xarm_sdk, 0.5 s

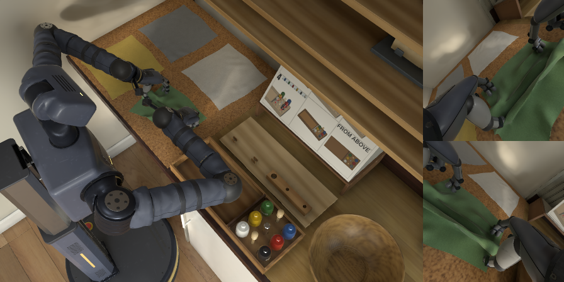R 438 55 15, 0 0 -100, 96 29 0, 52, tips 15 14 124, 24 79 126, 6 83 125, -10 40 66, -21 39 59. L 422 246 14, 0 0 -100, -100 6 0, 59, tips 15 -9 124, 24 -86 125, 6 -80 125, -10 -40 66, -21 -40 59. Base. Camera 67 -691 1332, 27 42 -87, 84 -55 0
right.set_servo_cartesian([437.5, 55.2, 14.9, -180.0, 0.0, 106.6])
right.set_gripper_position(460)
right.move_thumb(14.8, 14.2, 124.2)
right.move_index(23.7, 79.4, 125.5)
right.move_middle(6.1, 82.9, 125.0)
right.move_ring(-9.7, 40.0, 66.0)
right.move_little(-21.1, 39.1, 59.3)
left.set_servo_cartesian([421.5, 246.2, 14.5, -179.8, 0.0, -93.3])
left.set_gripper_position(520)
left.move_thumb(15.2, -9.4, 124.2)
left.move_index(24.1, -86.1, 125.3)
left.move_middle(6.2, -80.1, 124.7)
left.move_ring(-9.6, -39.9, 65.9)
left.move_little(-21.3, -39.5, 59.0)
base.move(0.0, 0.0, 0.0)

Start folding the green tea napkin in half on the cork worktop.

right.set_servo_cartesian([438.4, 55.3, 13.9, -179.9, 0.0, 106.6])
right.set_gripper_position(466)
right.move_thumb(14.9, 13.0, 124.3)
right.move_index(23.7, 79.7, 125.6)
right.move_middle(6.1, 82.1, 125.7)
right.move_ring(-9.7, 40.0, 66.3)
right.move_little(-21.0, 39.1, 58.9)
left.set_servo_cartesian([422.7, 246.5, 13.2, -179.9, 0.0, -93.3])
left.set_gripper_position(222)
left.move_thumb(15.3, -30.2, 122.7)
left.move_index(23.1, -73.0, 124.9)
left.move_middle(6.2, -70.5, 123.4)
left.move_ring(-9.5, -39.9, 61.1)
left.move_little(-20.4, -40.6, 54.6)
base.move(0.1, 0.0, 0.0)
